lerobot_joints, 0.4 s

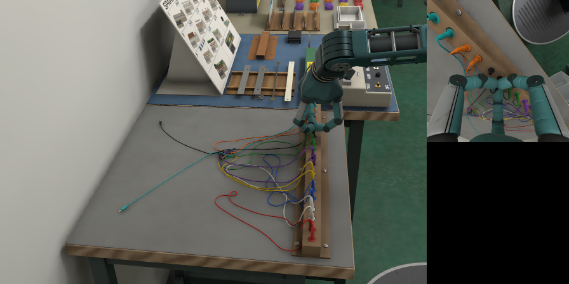R joints -3 -3 88 -42 -75 -94, 398 -58 43, 9 -2 -100, -27 96 -5, 0, tips 0 -8 136, 6 3 136, -9 5 136. Torso joints 833. Base. Camera 428 978 677, 16 -83 -54, -99 -16 -6
{"j1.pos": -3.3, "j2.pos": -2.5, "j3.pos": 88.2, "j4.pos": -42.2, "j5.pos": -74.9, "j6.pos": -93.6, "grip.pos": 0, "thumb_x.pos": 0.0, "thumb_y.pos": -8.3, "thumb_z.pos": 135.8, "index_x.pos": 6.0, "index_y.pos": 3.5, "index_z.pos": 135.9, "middle_x.pos": -8.6, "middle_y.pos": 4.9, "middle_z.pos": 135.6, "t1.pos": 833.0, "forward.pos": 0.0, "left.pos": 0.0, "turn_left.pos": 0.0}

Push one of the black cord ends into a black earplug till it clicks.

{"j1.pos": -3.6, "j2.pos": -2.6, "j3.pos": 87.2, "j4.pos": -42.4, "j5.pos": -74.4, "j6.pos": -92.7, "grip.pos": 0, "thumb_x.pos": 0.0, "thumb_y.pos": 2.9, "thumb_z.pos": 127.7, "index_x.pos": -9.1, "index_y.pos": -4.6, "index_z.pos": 121.8, "middle_x.pos": 8.4, "middle_y.pos": -5.0, "middle_z.pos": 121.5, "t1.pos": 833.0, "forward.pos": 0.0, "left.pos": 0.0, "turn_left.pos": 0.0}
